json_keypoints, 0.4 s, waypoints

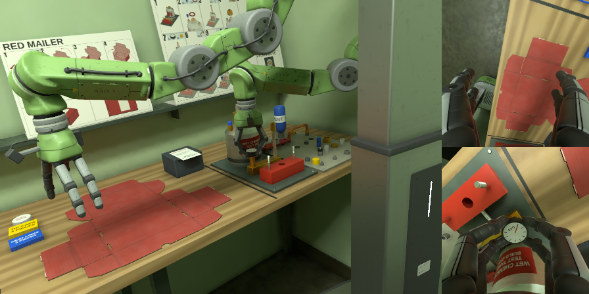R 301 219 85, 0 0 -100, 37 93 0, 20, tips 21 -18 145, 18 19 145, -18 17 145, -18 -18 145. L 73 764 179, 0 0 -100, 92 40 0, 126, tips 18 74 147, 18 -74 147, -18 -74 147, -18 74 147. Base. Camera -633 701 458, 88 -35 -31, -41 -91 -12
{"right": {"points": [301.1, 218.9, 204.9, 293.2, 199.9, 84.9, 308.3, 237.2, 84.8], "thumb": [20.7, -17.7, 144.6], "index": [18.4, 18.5, 145.0], "middle": [-18.4, 17.0, 144.9], "ring": [-18.4, -18.1, 145.1]}, "left": {"points": [73.4, 764.1, 299.1, 140.4, 792.8, 179.0, 6.2, 734.9, 179.2], "thumb": [18.4, 74.0, 146.6], "index": [18.4, -74.1, 146.5], "middle": [-18.4, -74.1, 146.5], "ring": [-18.4, 74.1, 146.5]}, "base": [0.0, 0.0, 0.000]}

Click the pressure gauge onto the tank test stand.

{"right": {"points": [300.0, 219.2, 206.7, 290.7, 196.3, 86.8, 308.4, 241.4, 86.6], "thumb": [19.7, -23.1, 145.3], "index": [18.4, 23.2, 145.3], "middle": [-18.4, 22.5, 145.3], "ring": [-18.4, -23.1, 145.3]}, "left": {"points": [73.2, 763.8, 299.2, 140.3, 792.6, 179.2, 6.2, 734.7, 179.3]}, "base": [0.1, 0.0, 0.000]}
